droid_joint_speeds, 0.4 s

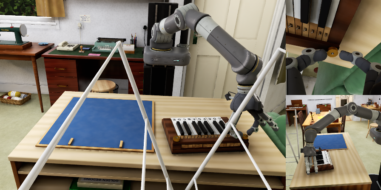R joints -13 64 22 53 -38 63 -99, 785 315 66, 17 13 -98, -39 92 5, 25, tips 0 -26 158, 30 125 157, 0 23 160, -30 124 157. Torso joints 788. Base. Camera 1553 -67 570, -91 -3 -42, -4 100 3

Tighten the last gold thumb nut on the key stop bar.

[0.30, 0.35, 0.88, -0.38, -0.78, 0.57, -1.67, 0.83, 0.000, 0.000, 0.000, 0.000, 0.000, 0.000, 0.000, 0.000, 0.000, 0.000, 0.000, 0.000, -0.001, 0.000, 0.000, 0.000]
